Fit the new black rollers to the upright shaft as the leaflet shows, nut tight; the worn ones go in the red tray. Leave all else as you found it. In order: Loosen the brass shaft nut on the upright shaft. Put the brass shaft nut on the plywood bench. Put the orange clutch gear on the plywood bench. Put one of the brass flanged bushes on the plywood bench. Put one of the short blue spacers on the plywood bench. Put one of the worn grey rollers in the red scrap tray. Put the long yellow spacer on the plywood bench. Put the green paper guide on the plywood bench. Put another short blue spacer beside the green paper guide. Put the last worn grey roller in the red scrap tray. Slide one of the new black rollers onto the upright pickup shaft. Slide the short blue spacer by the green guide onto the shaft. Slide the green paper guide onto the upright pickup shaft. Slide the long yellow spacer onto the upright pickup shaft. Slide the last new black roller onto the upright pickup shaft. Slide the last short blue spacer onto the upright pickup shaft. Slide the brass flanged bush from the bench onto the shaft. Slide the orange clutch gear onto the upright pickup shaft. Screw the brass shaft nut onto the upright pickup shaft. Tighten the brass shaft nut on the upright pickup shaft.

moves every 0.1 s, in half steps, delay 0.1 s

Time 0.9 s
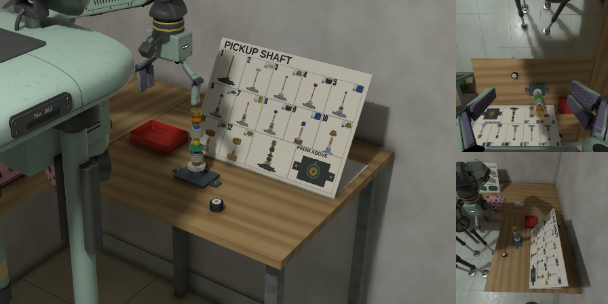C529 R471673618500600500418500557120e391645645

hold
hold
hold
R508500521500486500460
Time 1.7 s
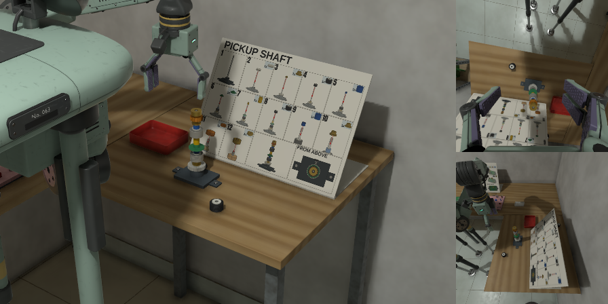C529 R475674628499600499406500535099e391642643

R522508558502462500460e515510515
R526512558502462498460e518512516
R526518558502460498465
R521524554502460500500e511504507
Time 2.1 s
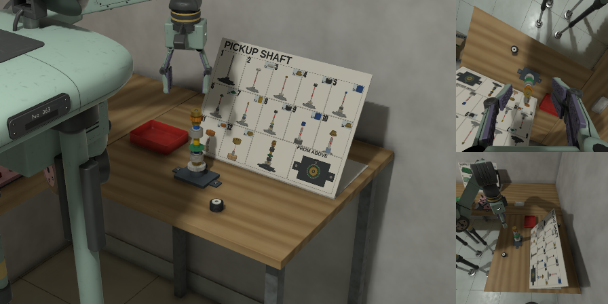C529 R481676641500600500400500507062e395643646

R519530548500462500500e514524521
R516538539500464500500e508524519
R510542523502470500500
R505528510502482500500
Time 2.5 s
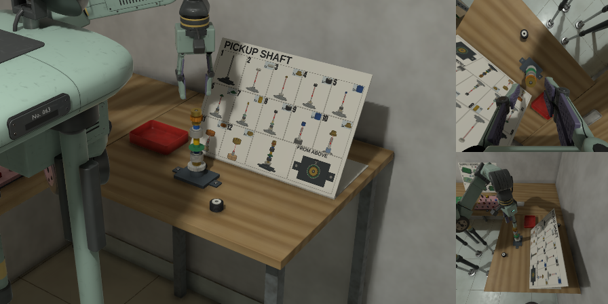C529 R484684649499600499402499481046e397646649

R500514504502492498500
hold
hold
hold
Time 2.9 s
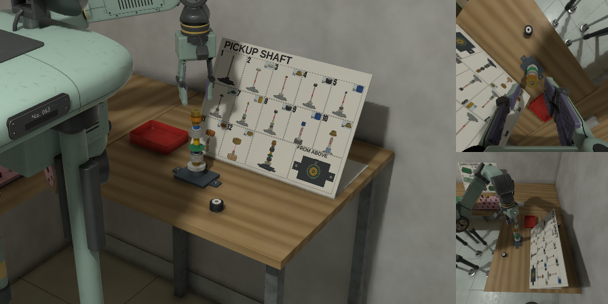C529 R484686650500600500403500477046e396647649

hold
R500502500500540500500
R500502500500582502500
R500504500500600500500
R500504500500600500500e514534521
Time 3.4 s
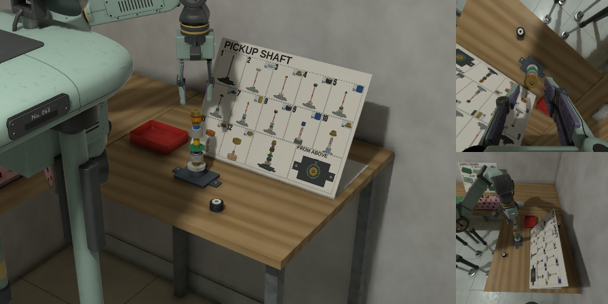C529 R484686650500600500403500525046e398655654

R500506500500602500500e507516509
R500504500500600500500e500500500
R500504500500600500500e505512506
R500504502502592500500e507518509
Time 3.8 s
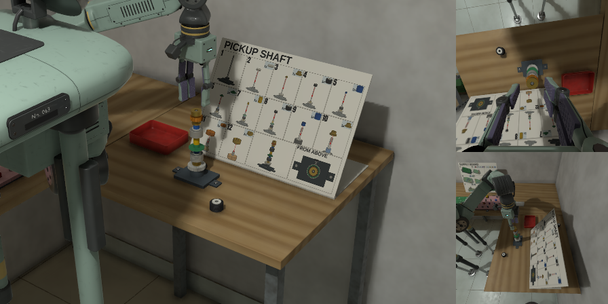C529 R484687650500600499440500580046e399658655

R500504502500556500500
R500502500500520500500
hold
hold
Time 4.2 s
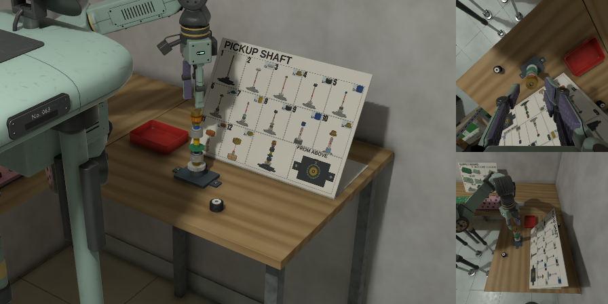C529 R484688650500600500471500596046e400660656

hold
R500518498500500502492e496500498
R500534496
R500534498
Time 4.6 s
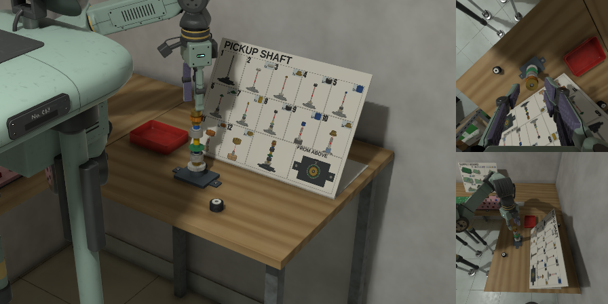C529 R484691649499600500471500596042e399661656

R500524500
R500514500
hold
hold
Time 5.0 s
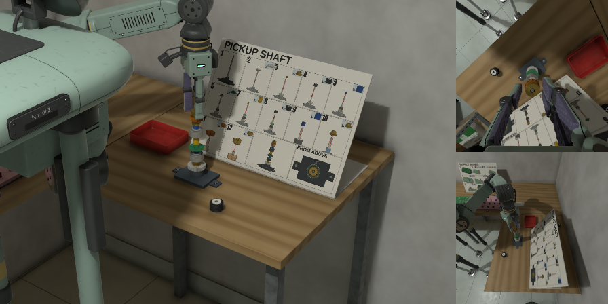C529 R484695649499600500471500596038e399663657

R500498500500500500462
hold
hold
hold
hold
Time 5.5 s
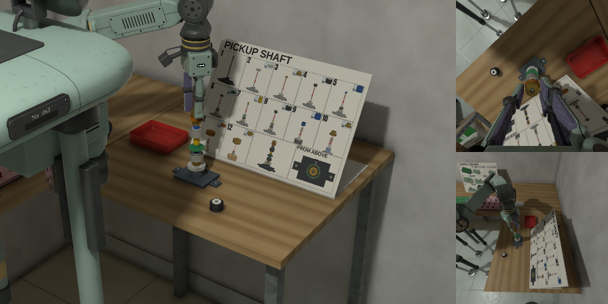C529 R484695650499600500471500596025e399662657

hold
hold
hold
hold
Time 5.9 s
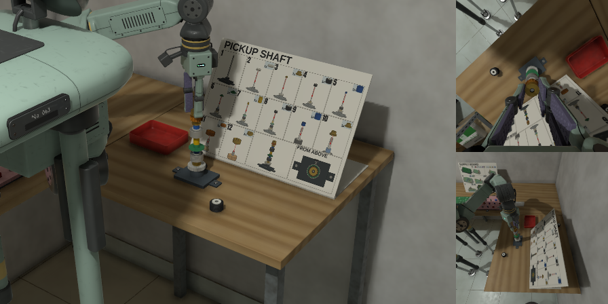C529 R484695650499600500471500596024e399662657

hold
R500500500500456500500
R500500500500412500500
R500500500500392500500e481446472
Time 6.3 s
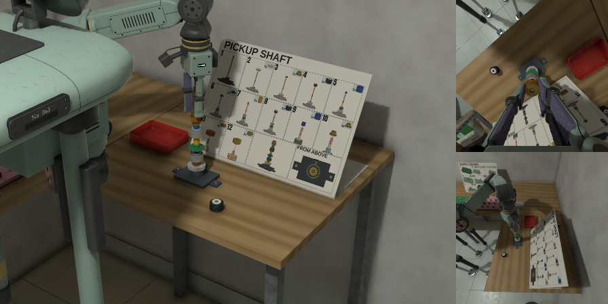C529 R484695650499600500443500582024e397659655

R500500500500394500500
R500500500500394500500e490462477
R500500500500394500500e495486490
R500500500500394500500e498498498
